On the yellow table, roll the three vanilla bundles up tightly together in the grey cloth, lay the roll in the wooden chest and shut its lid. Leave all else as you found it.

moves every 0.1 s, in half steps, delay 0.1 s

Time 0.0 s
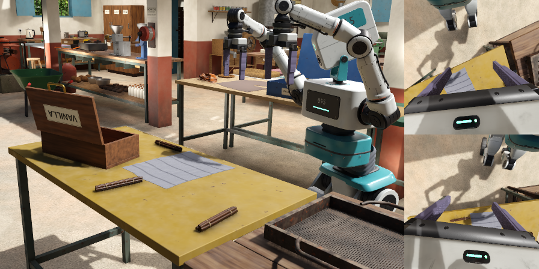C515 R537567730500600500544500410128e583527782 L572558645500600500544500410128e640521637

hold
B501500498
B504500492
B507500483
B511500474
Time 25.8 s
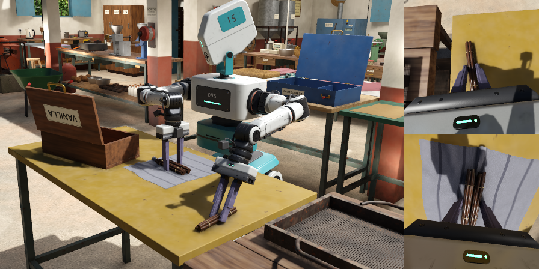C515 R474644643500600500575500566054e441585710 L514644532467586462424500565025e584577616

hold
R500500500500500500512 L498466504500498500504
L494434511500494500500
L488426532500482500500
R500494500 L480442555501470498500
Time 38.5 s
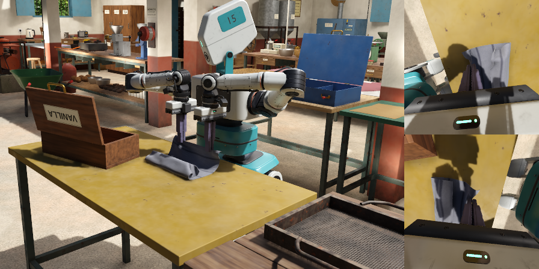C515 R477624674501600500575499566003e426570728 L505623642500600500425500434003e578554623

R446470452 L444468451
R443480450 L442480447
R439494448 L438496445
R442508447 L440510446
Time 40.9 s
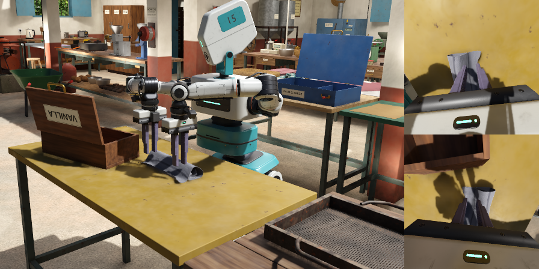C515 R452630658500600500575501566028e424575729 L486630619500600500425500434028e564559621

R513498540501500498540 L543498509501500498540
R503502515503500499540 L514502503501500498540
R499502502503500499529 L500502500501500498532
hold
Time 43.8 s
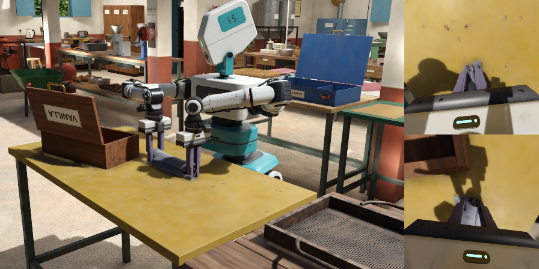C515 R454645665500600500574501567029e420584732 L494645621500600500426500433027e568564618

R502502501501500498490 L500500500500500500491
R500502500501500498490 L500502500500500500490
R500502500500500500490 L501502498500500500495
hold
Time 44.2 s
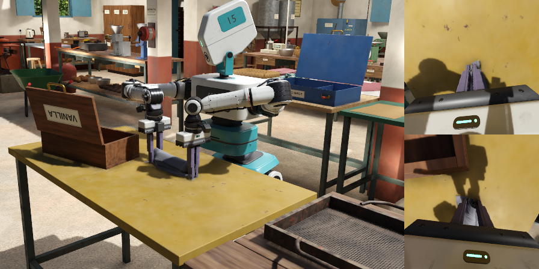C515 R454645665500600500574500567030e420584732 L494645621500600500426500433013e568564618

L500502500500500500493
hold
hold
R499502502502500501490
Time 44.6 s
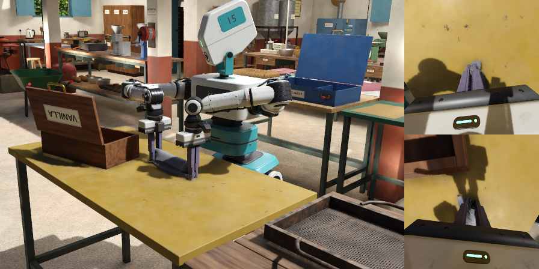C515 R454645665500600499574500567020e420584732 L494645621500600500426500433006e568564618

R499502502502500501490
R500502500501500498490 L500502500500500500490
hold
R499502502500500500495
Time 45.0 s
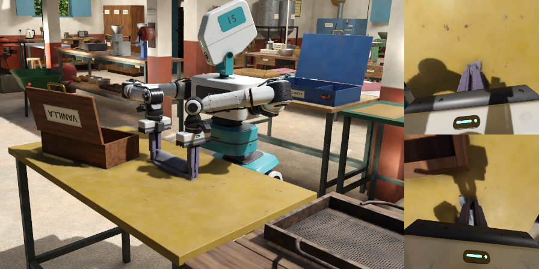C515 R454645665500600500574500567011e420584732 L494645621500600500426500433006e568564618

R499502502502500501495
hold
L501502498
hold
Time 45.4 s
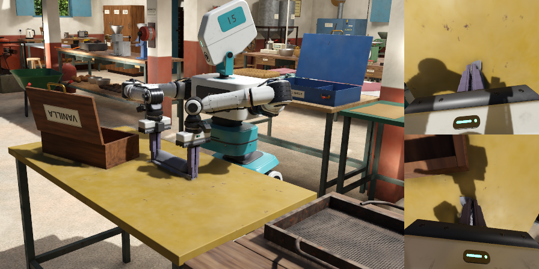C515 R454645665500600500574500567006e420584732 L494645621500600500426500433005e568564618

hold
hold
hold
hold
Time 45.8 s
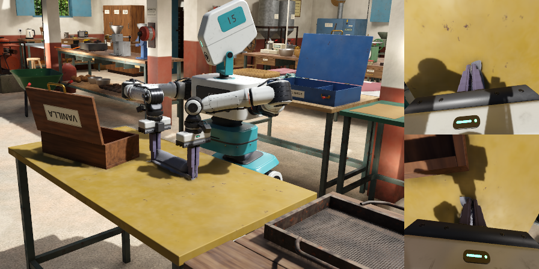C515 R454645665500600500574500567006e420584732 L494645621500600500426500433005e568564618

hold
hold
hold
hold
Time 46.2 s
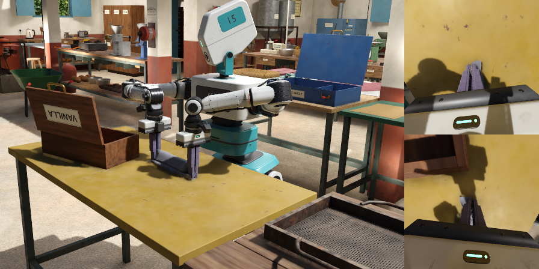C515 R454645665500600500574500567006e420584732 L494645621499600500426500433005e568564618

hold
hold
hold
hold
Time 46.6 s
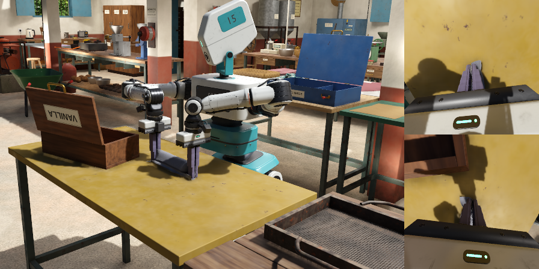C515 R454645665500600500574500567006e420584732 L494645621499600500426500433005e568564618

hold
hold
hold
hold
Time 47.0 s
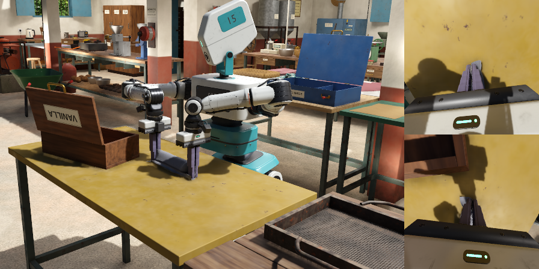C515 R454645665500600500574500567006e420584732 L494645621499600500426500433005e568564618

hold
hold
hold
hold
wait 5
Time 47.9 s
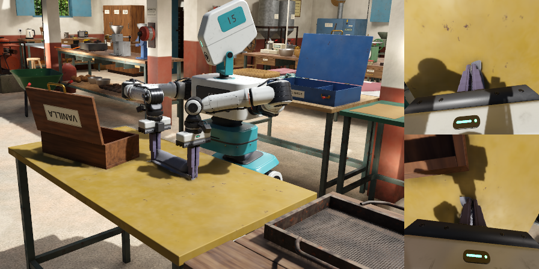C515 R454645665500600500574500567006e420584732 L494645621499600500426500433005e568564618

R497470501 L500470500
R494438503 L494438503
R482416509499498502500e499454511 L483416511499498502500
R468412515500498504500e497450519 L473410517500496504500
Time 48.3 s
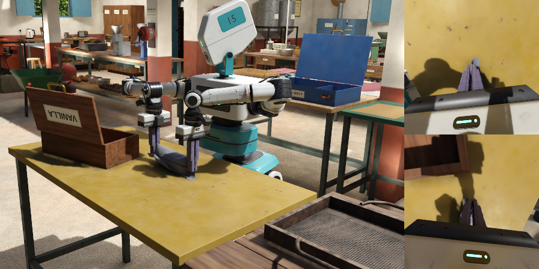C515 R452634666499600500574500567006e420578733 L493634622499600500426499433005e568560620

R459410519500496504500e498448521 L466408523500496504500
R453412521502496505500e500436530 L461412527500496504500
R441420526501496507500e501428541 L449420534501496507500
R432432532500494509500e498442548 L439434540500494509500
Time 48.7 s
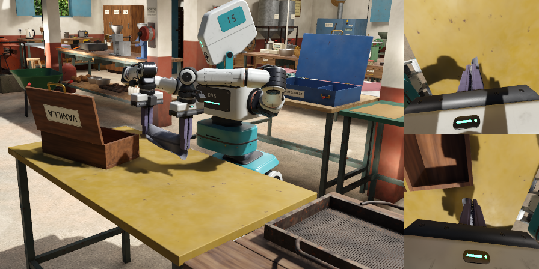C515 R442615671495600500572503569006e420564740 L484615628495600500429496430005e562552624

R419452539500494509500e492458554 L428454548500494509500
R408470543501494512500e488470557 L421470553501494512500
R404486542501492512500e484488557 L417486556500492513500
R404496542501492512500e480506555 L415496555500492513500
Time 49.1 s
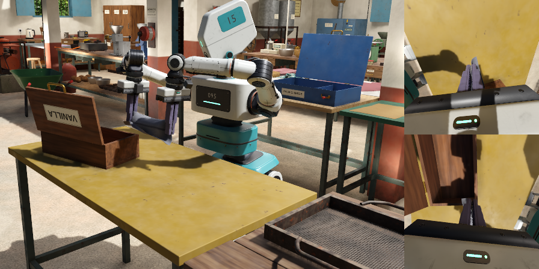C515 R420608681487599499567509574006e417558752 L465607641486599499433490426005e549548630

R403500544500492513500e481510553 L414500557498492512500
R403500544500492513490e485508555 L414502557498492512500
R403498544500494513500 L414500557500494513500
R404500542498494512500 L413500554500494513500
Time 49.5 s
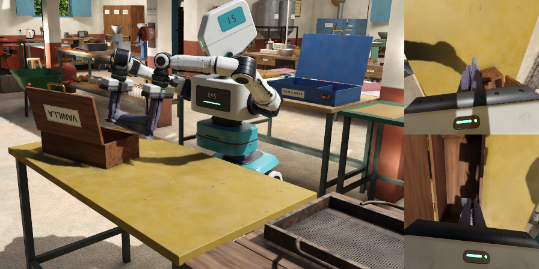C515 R398608691478597498562516577006e414560764 L446607654478598498438485423005e535547638

R404502542498494512500 L412500556497492514500
R403500544498494512500 L412500558497492514500
R405498545498494512500 L412500556498494512500
R406500542498494512500e497510541 L413500554498494512500
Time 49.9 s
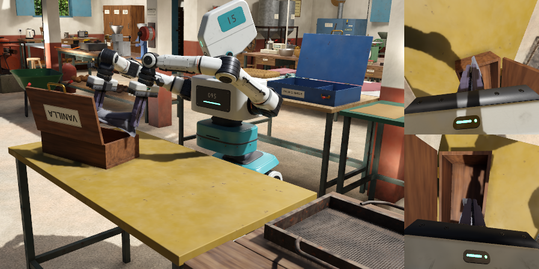C515 R380608700471596495557521580004e412564774 L429607665471596496443479420005e521549650

R413500538499494511500e499508533 L421500549498494512500
R427498532499494511500e500508527 L433500542496494512500
R459498519 L461500523498496508500
R487498507
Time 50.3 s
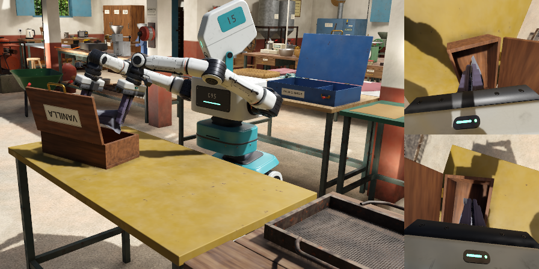C515 R365608707465594493552525581004e411566779 L415608675465594493448475419005e512552662

R501498498499500502500
hold
L500500500
hold
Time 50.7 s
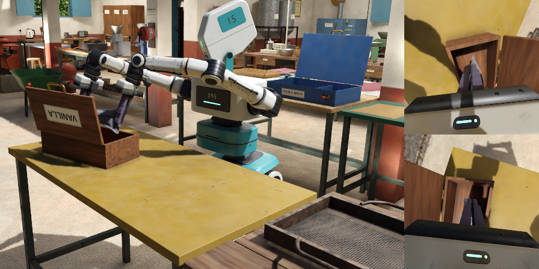C515 R365608706465593493552526581004e411566780 L415608674465593493448474418005e512552662

hold
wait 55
R496530491 L496532491
R492564485 L493566483
R493590487 L493588487
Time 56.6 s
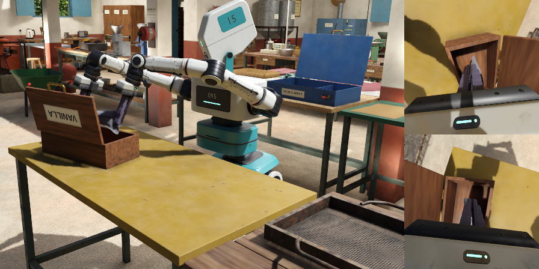C515 R364612705465593493552526581004e411569779 L415613673465593493448474419005e511555660

R497594496 L498592495
R499588497e494530508 L499590497
R497578494e496520500 L497580492
R493558487 L493558487
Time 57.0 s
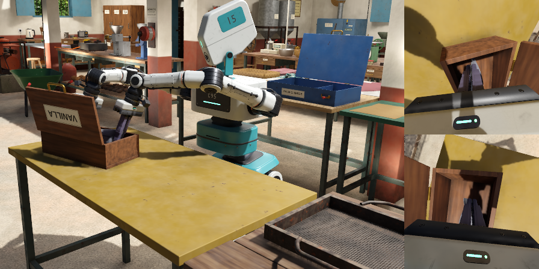C515 R363632704465593493552526581004e409575780 L414632671465593493448474418005e510563656

R489538486498500499522 L490538484500500500521
R493518492 L494518490
R497506496 L497504496
R501500498
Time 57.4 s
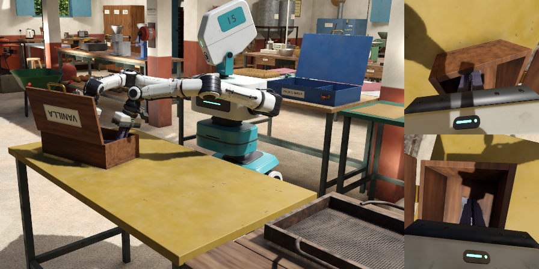C515 R362640701465593493553526581023e409577778 L412640669465593493448475418007e508566656

hold
hold
R502494501500500500508 L502496501499500502508
R512466504 L512470504
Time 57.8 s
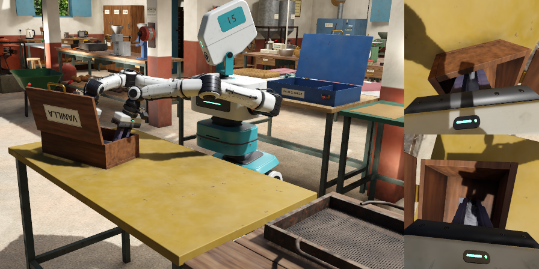C515 R362639701465593493552526581034e409577778 L412639669464593493448474419034e509566656

R523434503 L523440503500500500500
R529412501497498496500 L530418507
R527406496492496489494 L537410508
R519408485485494481500e507468499 L546410503499500497500
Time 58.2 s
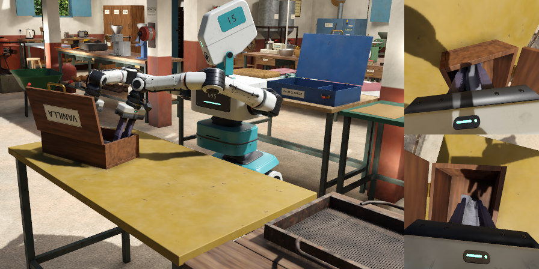C515 R367625701467594491552526581034e410572779 L418626670464593493448474419034e515555653

R513412475481492476500 L556418497497498494526
R514410464477492484500 L572440483493496487500
R522404457476494494500 L588462469491496482500
R528400454475496505500 L598472463490494481500
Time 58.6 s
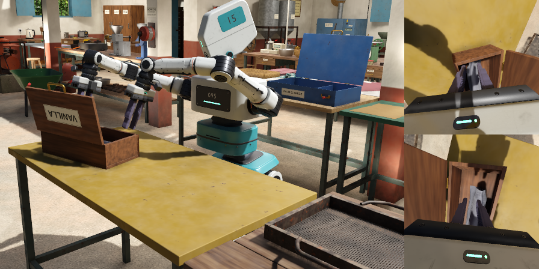C515 R371602694481594472551534579028e411566777 L434609666472595487448474419053e524545651

R531400453476498512500e512468506 L599478461490494481500
R528404454476500517500 L588482465490494481500
R524404449476500517500 L575486469490496484500
R507410438475500514500 L545494483494498490500
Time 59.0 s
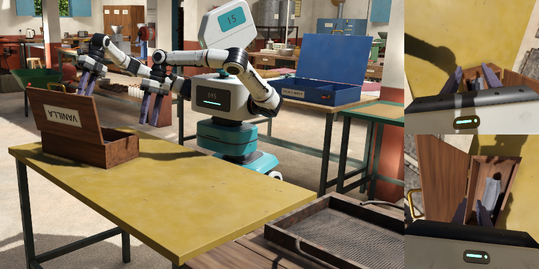C515 R377582685472586457546551573028e413560777 L452605660483596480448474419060e535538647

R487420426477500515500 L514498494498498495500
R466434417479500514500
R451444416480500512500 L498502499
R450454422481500510500e514486442
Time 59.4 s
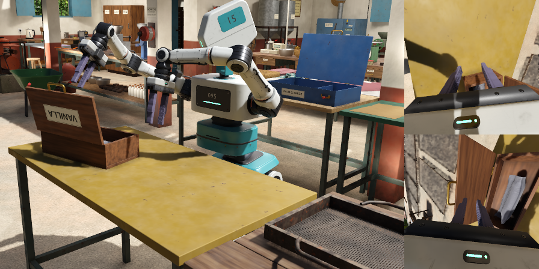C515 R373566669464575444540566563028e416556765 L455604658486597478448474419060e535538647

R457462435484500510500
R475478462489502508500
hold
R497500501499500502500
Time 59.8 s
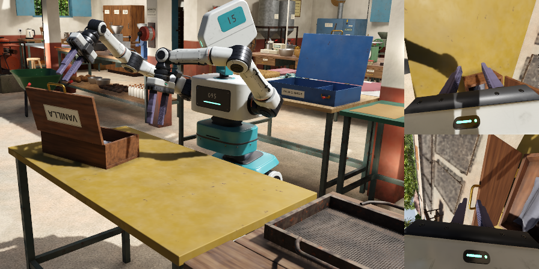C515 R366559657460567437536574556028e418554758 L455604658486597478448474419060e535538647

hold
hold
R490518484
R481534468500500500495
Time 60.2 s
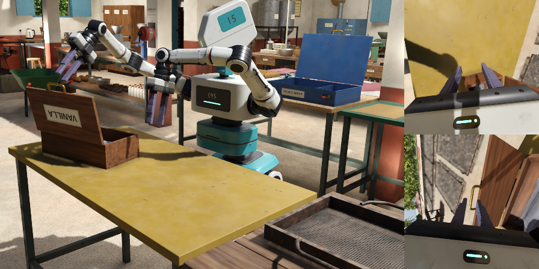C515 R365559657460567437536574556028e418555757 L455604658486597478448474419060e535538647

R478538464
R483530473
R491514486
R497504496
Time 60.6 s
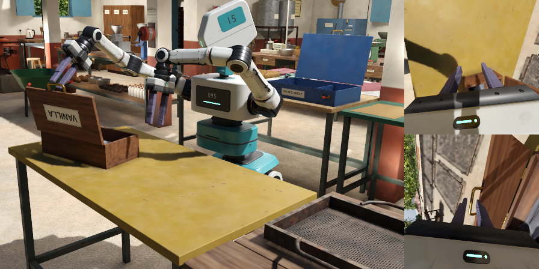C515 R361567650460567437536574557023e418557751 L455604658486597478448474419060e535538647

hold
R500500500500500500477
hold
hold
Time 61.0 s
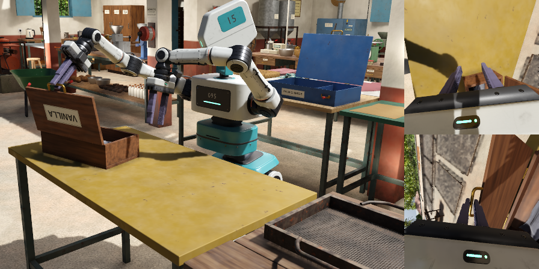C515 R361567650460567437536574556009e418557751 L455604658486597478448474419060e535538647

hold
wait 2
R516496526
R535492554499500502500
R549494575499498502500e479504597
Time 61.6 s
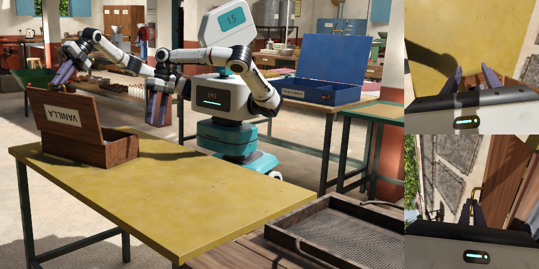C515 R363566654460566437537575555009e415558760 L455604658486597478448474419060e535538647

R552502581499498502500e485508603
R553512584e490518598
R552522583501498503500e494524594
R551532580
